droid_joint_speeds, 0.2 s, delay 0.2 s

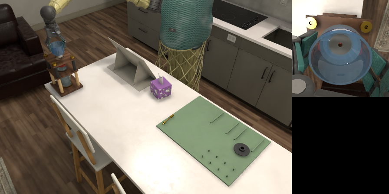R joints 125 46 44 66 120 84 133, 874 -536 365, 0 1 -100, 83 -56 0, 85. Torso joints 763. Base. Camera 1878 663 1250, -65 -35 -67, -47 88 1

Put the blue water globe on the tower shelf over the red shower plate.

[0.01, 0.02, 0.00, 0.01, 0.00, 0.00, 0.00, 0.33, 0.000, 0.000, 0.000, 0.00]
